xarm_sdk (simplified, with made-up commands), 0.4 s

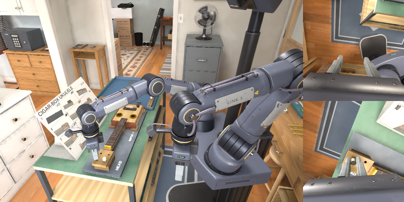R 608 55 945, 0 0 -100, 16 -99 0, 16. L 301 320 1114, 1 -1 -100, -30 -96 1, 58. Base. Camera 436 727 1606, -11 -85 -51, -99 14 -2
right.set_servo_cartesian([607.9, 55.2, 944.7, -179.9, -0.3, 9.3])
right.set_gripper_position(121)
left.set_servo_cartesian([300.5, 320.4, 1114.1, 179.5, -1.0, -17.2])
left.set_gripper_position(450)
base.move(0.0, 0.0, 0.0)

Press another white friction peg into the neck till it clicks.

right.set_servo_cartesian([607.7, 54.9, 939.3, -179.8, -0.3, -4.4])
right.set_gripper_position(0)
left.set_servo_cartesian([300.7, 320.6, 1114.0, 179.6, -1.0, -17.2])
base.move(0.1, 0.1, 0.0)
